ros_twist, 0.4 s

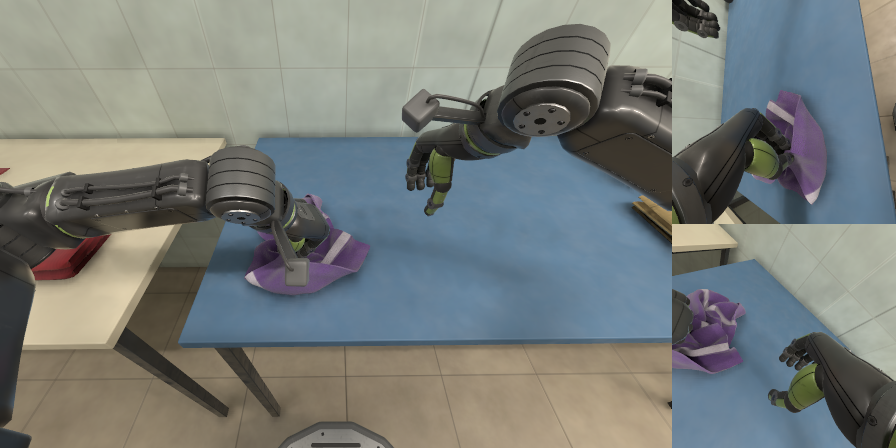R 441 -140 971, -1 4 -100, 99 16 -1, 47, tips 15 16 124, 21 78 126, 4 78 126, -13 78 122, -28 80 109. L 402 70 865, 13 33 -93, -58 79 20, 0, tips 15 -37 123, 22 -48 125, 4 -45 124, -12 -47 122, -28 -49 109. Base. Head 0 45. Camera 103 -1 1243, 71 0 -71, 0 -100 0

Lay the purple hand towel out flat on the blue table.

right_twist: {linear: {x: 0.008, y: 0.037, z: -0.079}, angular: {x: 0.10, y: 0.03, z: 0.43}}
right_gripper: {position: 0.047}
right_thumb: {thumb_x: 0.000, thumb_y: 0.000, thumb_z: 0.000}
right_index: {index_x: 0.000, index_y: 0.000, index_z: 0.000}
right_middle: {middle_x: 0.000, middle_y: 0.000, middle_z: 0.000}
right_ring: {ring_x: 0.000, ring_y: 0.000, ring_z: 0.000}
right_little: {little_x: 0.000, little_y: 0.000, little_z: 0.000}
left_twist: {linear: {x: 0.002, y: 0.028, z: 0.074}, angular: {x: -0.40, y: 0.10, z: 0.42}}
left_gripper: {position: 0.000}
left_thumb: {thumb_x: 0.000, thumb_y: 0.000, thumb_z: 0.000}
left_index: {index_x: 0.000, index_y: 0.000, index_z: 0.000}
left_middle: {middle_x: 0.000, middle_y: 0.000, middle_z: 0.000}
left_ring: {ring_x: 0.000, ring_y: 0.000, ring_z: 0.000}
left_little: {little_x: 0.000, little_y: 0.000, little_z: 0.000}
cmd_vel: {linear: {x: 0.000, y: 0.000}, angular: {z: 0.000}}
head: {pan: 0.00, tilt: 0.00}
